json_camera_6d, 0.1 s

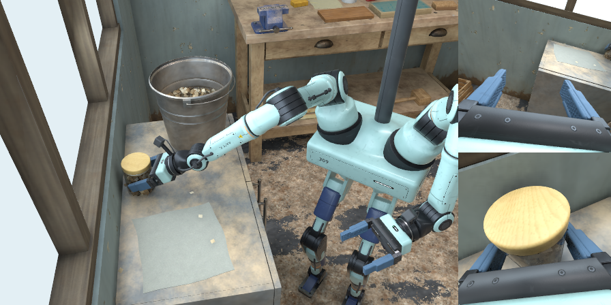R -284 74 1307, -88 27 40, 14 -64 75, 94. L 313 245 1020, -92 39 -8, -32 -61 72, 94. Camera 1748, -3 -76 -64
{"right": {"position": [-0.284, 0.074, 1.307], "rotation": [-0.458, -0.718, -0.523, 0.142, -0.640, 0.755], "gripper": 0.094}, "left": {"position": [0.313, 0.245, 1.020], "rotation": [-0.230, -0.688, -0.689, -0.324, -0.613, 0.721], "gripper": 0.094}}

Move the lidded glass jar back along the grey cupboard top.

{"right": {"position": [-0.281, 0.074, 1.305], "rotation": [-0.458, -0.719, -0.523, 0.142, -0.640, 0.755], "gripper": 0.094}, "left": {"position": [0.313, 0.245, 1.020], "rotation": [-0.230, -0.688, -0.689, -0.324, -0.613, 0.721], "gripper": 0.094}}
